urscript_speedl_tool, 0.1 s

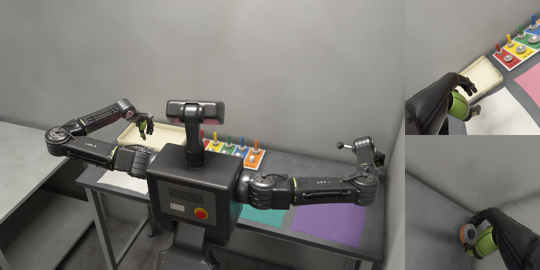R 656 1116 1281, 17 98 -13, 60 0 80, 43, tips 15 18 124, 24 76 125, 7 76 125, -10 41 57, -21 40 52. L -299 1011 1471, 0 100 0, -37 0 -93, 29, tips 15 -25 125, 24 -68 125, 6 -69 126, -10 -40 66, -21 -39 60. Base. Camera 1172, -3 57 82, 100 5 0

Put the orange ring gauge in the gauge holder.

speedl(in_tool([0.150, -0.062, -0.066, 0.00, 0.00, 0.00]), a=5) # right
rq_move(180) # right
set_thumb([0.011, 0.005, -0.003]) # right
set_index([0.000, 0.000, 0.000]) # right
set_middle([0.000, 0.000, 0.000]) # right
set_ring([0.000, 0.000, 0.000]) # right
set_little([0.000, 0.000, 0.000]) # right
speedl(in_tool([0.000, 0.000, 0.000, 0.00, 0.00, 0.00]), a=5) # left
rq_move(178) # left
set_thumb([0.000, 0.000, 0.000]) # left
set_index([0.000, 0.000, 0.000]) # left
set_middle([0.000, 0.000, 0.000]) # left
set_ring([0.000, 0.000, 0.000]) # left
set_little([0.000, 0.000, 0.000]) # left
set_base([0.000, 0.000, 0.00])
